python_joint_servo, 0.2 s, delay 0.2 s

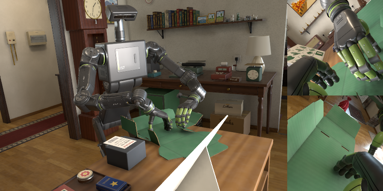R joints 45 28 -51 85 77 -72 -49, 473 -68 17, 0 1 -100, 5 100 1, 72, tips 15 3 124, 21 91 125, 4 90 125, -12 91 122, -27 93 108. L joints 45 27 -55 76 100 -39 -63, 557 11 48, 23 -43 -88, -26 84 -48, 37, tips 15 -22 124, 21 -74 126, 4 -74 125, -12 -75 122, -28 -76 109. Torso joints 421. Base. Camera 1386 -717 490, -82 52 -25, 55 83 -7
right.servo_j([0.782, 0.484, -0.895, 1.483, 1.352, -1.253, -0.861])
right.gripper.move(0.072)
right.move_thumb(0.015, 0.003, 0.124)
right.move_index(0.021, 0.091, 0.125)
right.move_middle(0.004, 0.090, 0.125)
right.move_ring(-0.012, 0.091, 0.122)
right.move_little(-0.027, 0.093, 0.108)
left.servo_j([0.793, 0.475, -0.964, 1.323, 1.750, -0.673, -1.093])
left.gripper.move(0.037)
left.move_thumb(0.015, -0.022, 0.124)
left.move_index(0.021, -0.074, 0.126)
left.move_middle(0.004, -0.074, 0.125)
left.move_ring(-0.012, -0.075, 0.122)
left.move_little(-0.028, -0.076, 0.109)
torso.move(0.421)
base.move(0.000, 0.000, 0.000)

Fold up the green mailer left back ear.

right.servo_j([0.782, 0.476, -0.909, 1.463, 1.337, -1.256, -0.860])
right.gripper.move(0.077)
right.move_thumb(0.014, 0.002, 0.124)
right.move_middle(0.003, 0.096, 0.127)
right.move_little(-0.027, 0.092, 0.108)
left.servo_j([0.927, 0.606, -1.017, 1.448, 1.707, -0.759, -0.888])
left.gripper.move(0.039)
left.move_thumb(0.015, -0.019, 0.124)
